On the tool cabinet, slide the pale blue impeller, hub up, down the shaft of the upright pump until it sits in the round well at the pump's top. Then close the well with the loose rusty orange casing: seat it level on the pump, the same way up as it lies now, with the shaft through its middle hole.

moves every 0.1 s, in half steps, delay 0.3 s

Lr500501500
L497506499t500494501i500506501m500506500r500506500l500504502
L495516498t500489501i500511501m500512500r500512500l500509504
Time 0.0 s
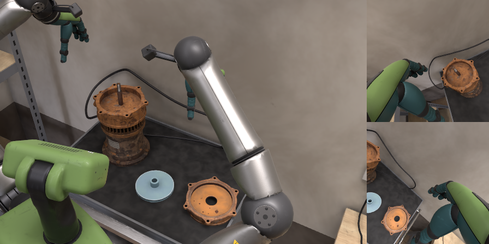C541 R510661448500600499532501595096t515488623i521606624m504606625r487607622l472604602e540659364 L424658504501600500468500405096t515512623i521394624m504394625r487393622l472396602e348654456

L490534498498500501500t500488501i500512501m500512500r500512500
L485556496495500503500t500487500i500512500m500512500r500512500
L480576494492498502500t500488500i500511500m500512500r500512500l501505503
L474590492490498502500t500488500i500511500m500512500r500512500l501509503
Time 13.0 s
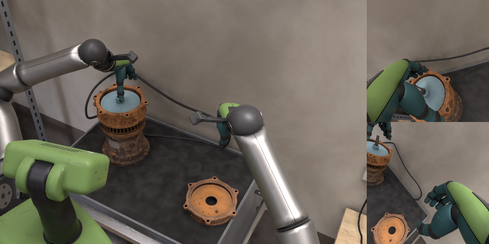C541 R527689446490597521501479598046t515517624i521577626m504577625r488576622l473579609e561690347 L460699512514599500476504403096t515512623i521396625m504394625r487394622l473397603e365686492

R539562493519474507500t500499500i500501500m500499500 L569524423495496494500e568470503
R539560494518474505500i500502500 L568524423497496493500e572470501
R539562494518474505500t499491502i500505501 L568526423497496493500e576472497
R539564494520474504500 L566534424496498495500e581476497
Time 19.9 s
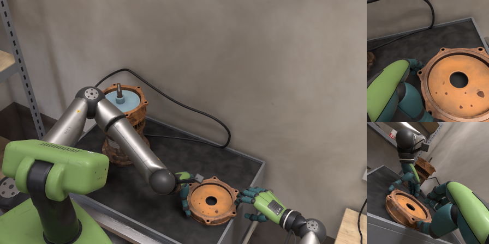C541 R548763444446571546446429546039t515520624i521573625m504573625r488574622l472576609e555755339 L509776465530595494488498401096t515523617i521386620m504385620r488385617l472387596e432699495

Lt501498500m500505500r500504500l501503502
Lt501485504i499505502m500503500r500501500
Lt501468505i499517504m500508500l500502501
Lt502450504i499527505m500512501
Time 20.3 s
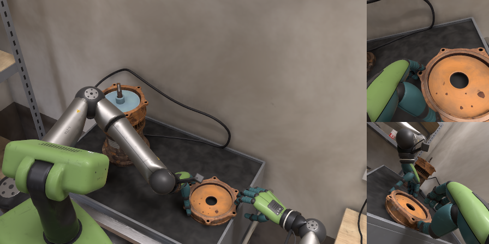C541 R548763444446571545446429546039t515520624i521573625m504573625r488574622l472576609e555755339 L509776465531595494488498401096t514515622i521394624m504398625r488399622l472398603e431699495

Li499527505
Li499526505m500512501
Lt501456501i499527505
Lt501457501m501513500
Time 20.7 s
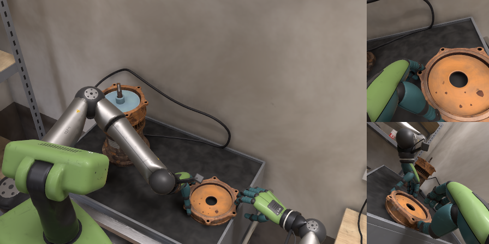C541 R548763444446571546446429546039t515520624i521573625m504573625r488574622l472576609e555755339 L509776465530595494487498401096t515509624i521394624m504400625r488400622l472401605e431699495

hold
R495500503 L496502506
R489500505 L490502507
R480500509 L479502512
R471500514 L470502516
R464500517 L461502521
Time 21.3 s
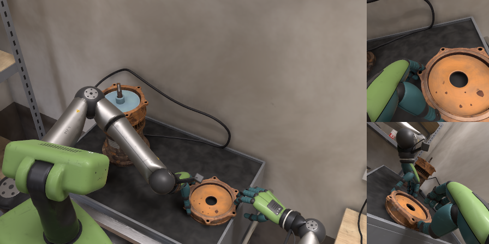C541 R547763444446571546446429546039t515520624i521573625m504573625r488574622l472576609e555755339 L508776465530595494487498401096t514509624i522394624m503401625r488400622l472401605e431699495

R460500519 L455504522t501461501i495524504m502505500e455494513
R460500519 L455504522t501465502i494523505m502503501
R464500517 L459504522t501468502i494521504m503502500
R474500515 L468504517t501470502
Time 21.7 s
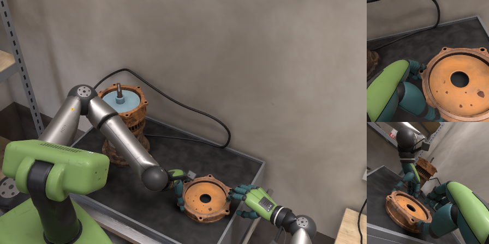C541 R542763447446571545446429546039t515520624i521573625m504573625r488574622l472576609e554757339 L503776468530595494487498401092t514507624i525394624m503406626r488400622l472401605e425699498

R483500510e501498502 L478504510m503504500
L487504506
Lt500471502i494522504
R500500500
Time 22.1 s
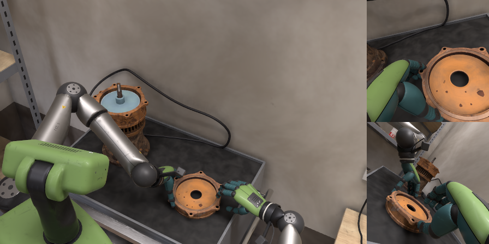C541 R534763451446571545446429546039t515520624i521573625m504573625r488574622l472576609e553758341 L495776471530595494487498401092t515506625i525393624m503404626r488400622l472401605e417698500

Li493524505m504505500
Lt501469502i494527505
R496508502
R493518503500502500500 L499504503t501470502i493524504
R486534507500504500500
R480544509500504500500
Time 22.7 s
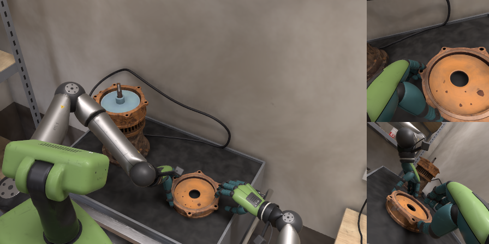C541 R533764451446571546446429546039t515520624i521573625m504573625r488574622l472576609e553758341 L494776472530595494487498401092t515506625i524393624m503404626r488400622l472401605e416698500

R479542512
R480532514 L501504502
R483524515
R486520513
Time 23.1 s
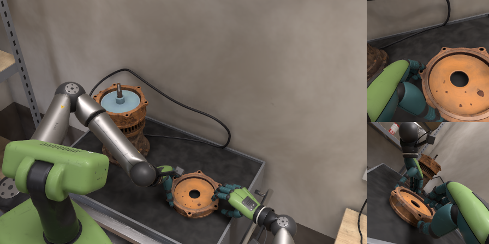C541 R530770452447571547447429547039t515520624i521573625m504573625r488574622l472576609e551761341 L494776472530595494487498401092t514506625i524394624m502405626r488400622l472401605e416698500

R493512508 L501504502t502470502i493524504m505505500
hold
Rt500501500i500499500m500499500r500498500l500499500
Rt500505500i500495500m500495500r500495500l500495500
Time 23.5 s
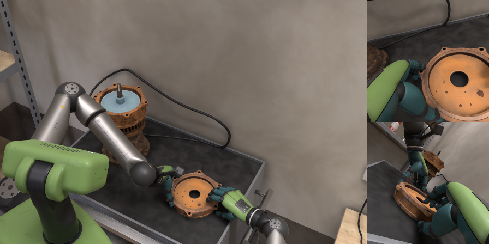C541 R526776455447571547447429547038t515520624i521573625m504573625r488574622l472576609e549765343 L495776472530595494487498401092t514506624i524394624m502405626r488400622l472401605e416698500

Rr500495500
Rt500504500i500495500m500495500r500495500l500495500
Rt500504500i500495500m500495500r500500499l500495500 Lt502471502i492525504m506505500
Ri500495500m500499500r500501500l500495500
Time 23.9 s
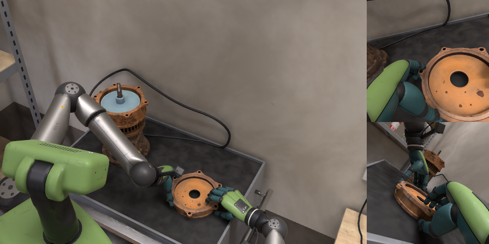C541 R526776456447571547447429547032t515524624i521571625m504570625r488571622l472573609e549765343 L495776472530595494487498401092t514506624i523394624m502405626r488400622l472401605e416699500

R500502500t500504500i500499500m500501500l500495500
Rt500504500l500494500
Rl500494500 Lt503472502
Rt501510497i500491498m500496499r500497499l500498500
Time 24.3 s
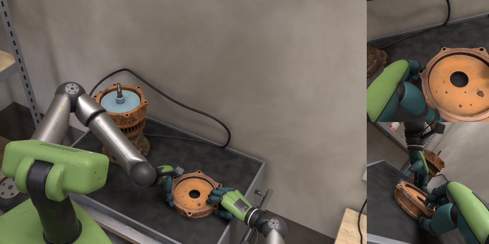C541 R526776456447571547447429547024t515529624i521566626m504568626r487571622l472567609e549765343 L495776472530595494487498401092t514507624i523394624m502405626r488400622l472401605e416699500

Rt502525490i499482495m500491497r500495499
Rt505537481i499475491m500487495r500493498
Lt503473503i491525504m507505500
Rt504535481i499475490m501487495r501493498l501499500
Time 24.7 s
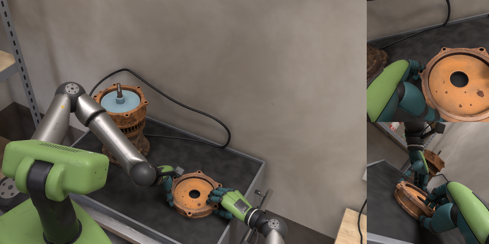C541 R526776456447571547447429547020t516532624i521566626m504568625r487571622l472562609e549765343 L495776472530595494487498401092t514507624i523394624m502405626r488400622l472401605e416699500

Rt504535482
Rt504534482 L500504500
Rm500487495
hold
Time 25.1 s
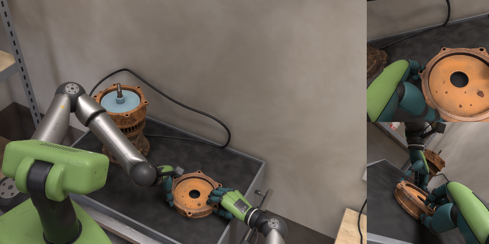C541 R526777456448571546447430547016t516535623i520565625m504567625r487570621l472562609e549765343 L495776472530595495487498401093t514507624i523394624m502405626r488400622l472401605e416699500

R501494502 L500496500
R501484502 L500486500
R501462502e512484497 L501464502e490476498
R498438501 L499442503e482462495
R495414503 L494420505e469456495
R489404510504502503500 L487408510502502499500e455456495
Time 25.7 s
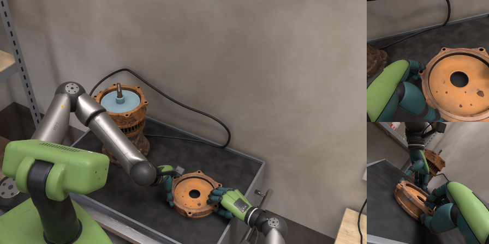C541 R526776456448572546446430548016t516535623i520564625m504566625r488567621l473561609e549764343 L495775472530595494487498401093t514507624i522394624m502405626r488400622l472401605e416698500

R481402516504504503500 L482404518e442458494
R476404518 L476408525501502497500e435462493
R473406522502504504500 L473410526501504497500t502472503i492525504m509505500e429468492
R469406524 L472408529e429476490
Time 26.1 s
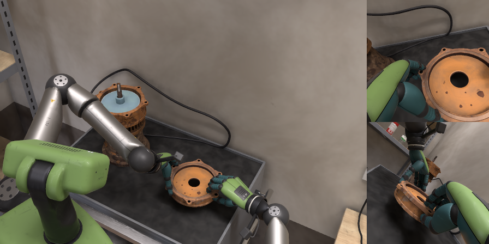C541 R525760457448572547446430547016t516535623i520564625m504566625r488567621l473561609e553757344 L493759473530595494487498401093t514508624i522395624m502405626r488400622l472401605e409689499

R471408523504504503500 L472410529500504500500e435482489
R471406523504504503500 L472408529500504500500t502471503i492526504e437484488
R469406524504504503500 L469410528502504499500e443486487
R469406524504506503500 L470410530501504497500e447490486
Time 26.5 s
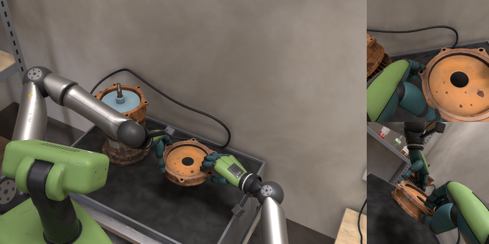C541 R519740462449572548448430549016t515535623i520564625m504566625r488567621l473561609e557749350 L488740479530595494485498401093t514508624i522395624m502405626r488400622l472401605e394682497

R471406523504506503500t504535482r500497500 L472410529499504498500e454492487
R470408521 L472412529500506500500e463492487
R467410524504504503500 L469414533502506499500e463494487
R461416530502506504500 L462420536
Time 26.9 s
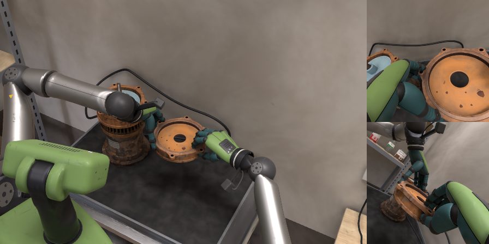C541 R512721467451572549449430550016t515535623i520564625m504566626r488567621l473561609e559737358 L482720485530595493482498402093t514508624i522395624m502405626r488400622l472401605e382679494

R455424537504506503500 L455428541501504497500
R449434542504504503500t503535482m501487494r500496499 L450438548502504499500
R444450549504504503500 L442452554502504499500t500471503
R439464553504504503500e474458552 L437466559
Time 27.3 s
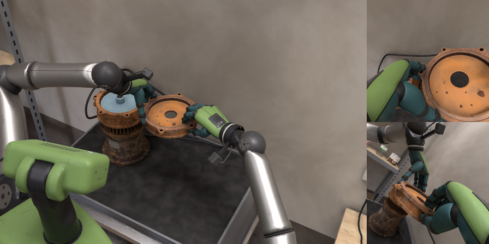C541 R504702473452572551451430552016t515535623i520564625m504566626r488567621l473561609e559724366 L475701492530595492479498402093t514508624i522395624m502405626r488400622l472401605e374678492

R435476555504506503500 L436480561501504497500
R437486554 L435492560e453534489
R438494556504504503500 L434500560500502500500
R438500556 L434502560500502500500
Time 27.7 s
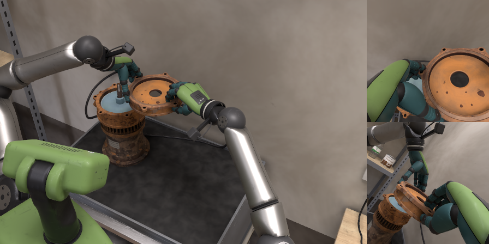C541 R492692484453572552452430553016t515535623i520564625m504566626r488567621l473561609e554714379 L462691504529595491476498403093t515508624i522395624m502405626r488400622l472401605e365683490

R439500558 L434504560502502499500
R439500558504502503500e452484552 L433504559502502499500
R440502555 L435506555
R445508553e452490543 L438510552
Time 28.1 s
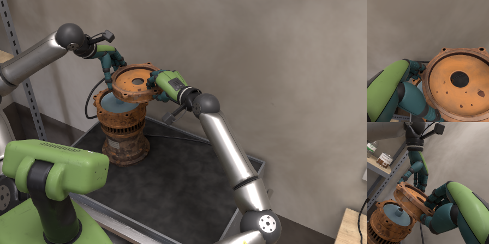C541 R479691495454572553453430555016t515535623i520564626m504566626r488567621l473561609e546708391 L450690516529595490474498403093t515508624i522395624m502405626r488400622l472401605e356690488

R462520540e468494526 L455524539t498470503
R480534523e489500510 L475536521
R497534508e504506498 L490534507
R504524500e508508494 L496526502t498470503i492527504
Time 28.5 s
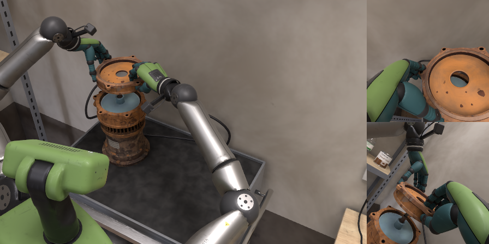C541 R463693509455572553454430555016t515535623i520564626m504566626r488567621l473561609e534704402 L435692530529595490473498404093t515508624i522395624m502405626r488400622l472401605e349698486

R506510499 L499512498t498469503m509506500
R508502498504502503500
L501498497t498467503i492528504
Lt498466502i493529504m508507499
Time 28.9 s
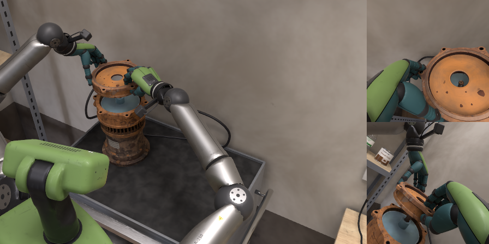C541 R459700513455572553454430555016t515535623i520564626m504566626r488567621l473561609e533704403 L431699534529595490473498404093t515508624i522395624m502405626r488400622l472401605e346702485

Lt498464502i493530504
R507500497 L499502498
R509510496504502505500 L501510497
R511526495t504534483 L502524495503500501500t498466502i492529504
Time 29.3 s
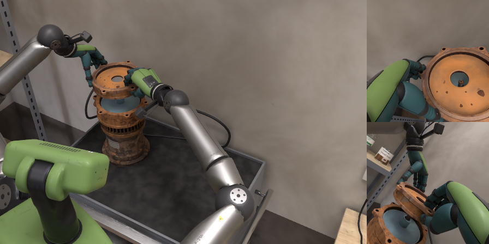C541 R459701513455572553454430555016t515535623i520564626m504566626r488567621l473561609e533704403 L431700534529595490473498404092t515507624i523394624m502405626r488400622l472401605e346703485

R511538495505500506500 L504536494502500504500
R509542496 L503540496
R510544498 L501542497t498467502
R508536498 L499536498502502499500
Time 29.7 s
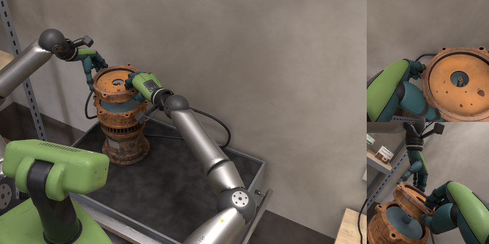C541 R460705512454571554455429554016t515535623i520564626m504566626r488567621l473561609e534706403 L432704533528595491474498404092t515507625i523394624m502405626r488400622l472401605e345704484

R507526497 L499526498
R507516497 L499518498
R508512498 L499512498t497468502i492528504
R506506499 L499506498
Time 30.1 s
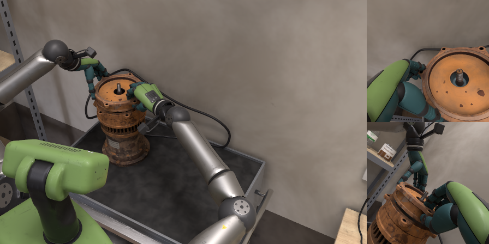C541 R460714512453570554455429554016t515535623i520564626m504566626r488567621l473561609e535714402 L432713533527596491473498404092t515507625i523394624m502405626r488400622l472401605e343708483

hold
hold
R506504499501502502500t502521492i501484495m500491496r500497500 L499504498t498482503i497516504m503504500
Rt500504499i500497499m500498499r500499500 Lt500497501i499503501m501501500
Rt500499500i500501500m500501500r500501500l500501500 Lt500501500i500500499m500499500r500499500l500499499
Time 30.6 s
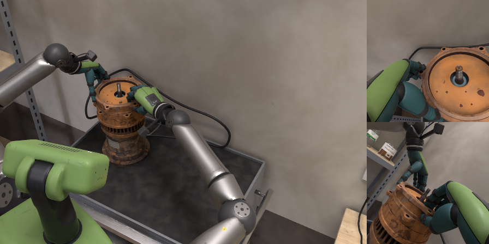C541 R460716512453570554455428554016t515535623i520565626m504566626r488567621l473561609e535717402 L432715533528596491473499404092t515507624i523394624m502405626r488400622l472401605e342709482

Rt500499500i499501500m500501500r500502500l500502500 Lt500501500i499499499m500498500r500498500l500498499
Rt500499500i499502500m500502500r500503500l500503500 L499504498500500500500t499501500i499499499m501497500r500497500l500497498
Rt499498500i499502500m500502500r500503500l500503500 Lt499501500i499498499m501497500r500497500l500497498
Rt499490500i500506499m500506499r500507500l500510500 Lt499508496i498493495m501488498r500491498l500491494
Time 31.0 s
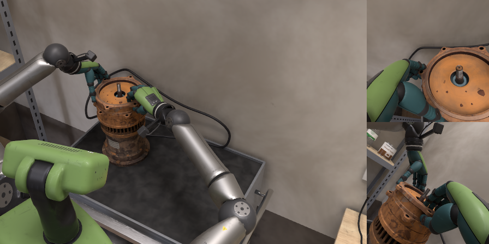C541 R460716512453570555456428554019t515533624i520566626m504568626r488568622l473562609e535716402 L432715533528596491473499404096t516509624i524392623m502404626r488400622l472401605e342709482

Rt500488501i501508499m500508499r500507500l500510500 Lt499511494i497489492m502483495r500489496l500489493
Ri502506499r500504500l500509500 Li496488492m502482494l500490494
Ri501501500m500501500r500499500 L502500499t500503498i498495497m501493496l500496497
Rm500497500r500497500 Lt500499500i500502502m501500499l500501500
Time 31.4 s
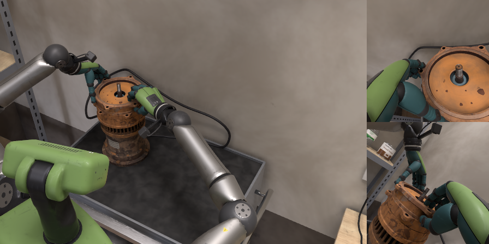C541 R461717512453569555457428554026t515530624i519570626m504572626r488572622l473567610e536717401 L432716533527596491473499404096t515513623i524389621m502399626r487395621l472396602e341709482

Rm500496500 Li501506504l500501501
R501498497i500499500 L498498501t500503498i501502502m500498499r500497498l500497497
R504494494 L493494503t499505497i500499499m500496497r500495497l499494495
R510484489e513484490 L487486504i500499499r500496497l500496496
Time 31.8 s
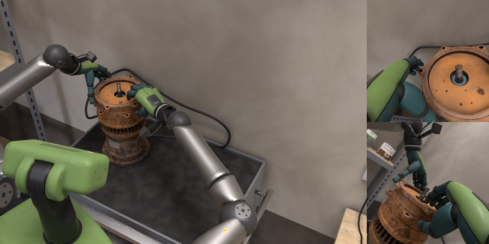C541 R461717512453569555456428554040t515520624i521574625m504576625r488575622l473575610e536717401 L432716532528596491473499404096t515519620i521380615m504385621r487386618l472389598e341709482

R518472478e520478482 L485472505
R524464466e529474473 L485458501t501501500
R525464455e536470463 L481448489
R523466440e543464451 L475444476t501500500l499497497
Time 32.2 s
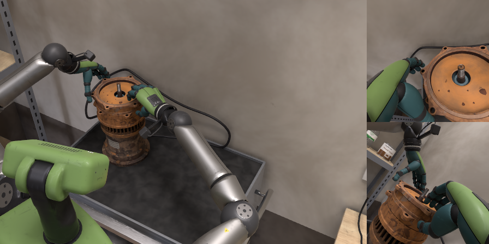C541 R462715511453569555456428554039t515520624i521574625m504574625r488574622l473575610e537715400 L431714533528596491473499404096t514523617i521382616m504382618r487382615l472387596e341709482

R518468423e548456437 L469444464
R515472411e547452427 L467450454
R514476409500498500500e542454425 L465460450
R513478416 L468466451
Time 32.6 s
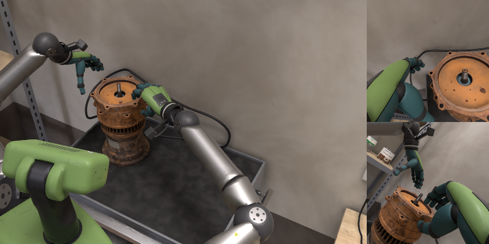C541 R467708501453569555457428554039t515520624i521574625m504574625r488574622l473575610e545708392 L426704531528596491474499404096t515524617i521382616m504382618r487382615l473388597e342708482

R510482429 L473472457
R507486446 L480480467
R505492464 L485486478
R501496479 L490492489
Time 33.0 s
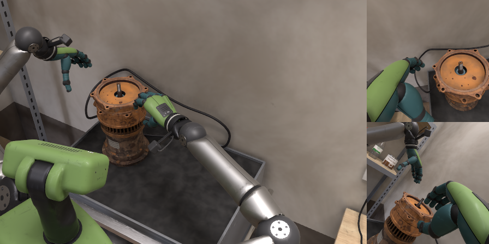C541 R471702481453569555456428553039t515520624i521574625m504574625r488574622l473575610e554698375 L419694520528596492474499404096t515524616i521382616m504382618r487382615l473388596e340708481

L496496495
hold
hold
hold
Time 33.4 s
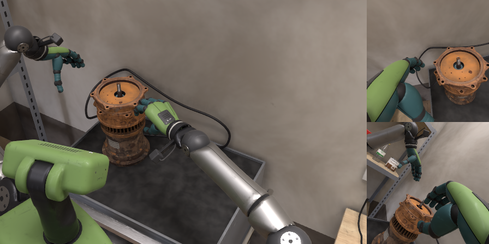C541 R472700473453569555456428554039t515520624i521574625m504574625r488574622l473575610e557694367 L415691515528596492474499404096t515524616i521382616m504382618r487382615l473388596e339709480

hold
hold
hold
hold
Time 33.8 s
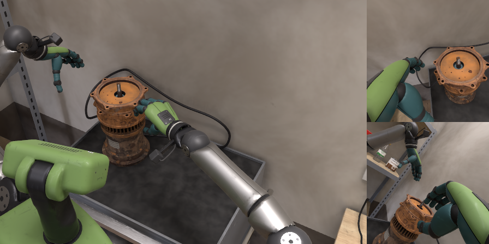C541 R472700472453569555456428554039t515520624i521574625m504574625r488574622l473575610e557695367 L415691515527596491474499404096t515524616i521382616m504382618r487382615l473387596e339709480

hold
hold
hold
hold
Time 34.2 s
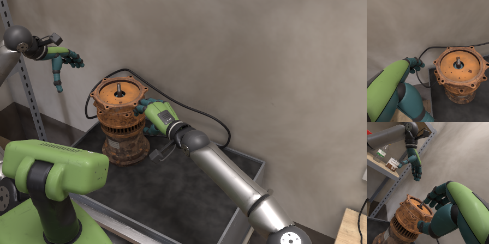C541 R472700472453569555456428554039t515520624i521574625m504574625r488574622l473575610e557695367 L415691515527596491473499404096t515524616i521382616m504382618r487382615l473387596e339709480

done
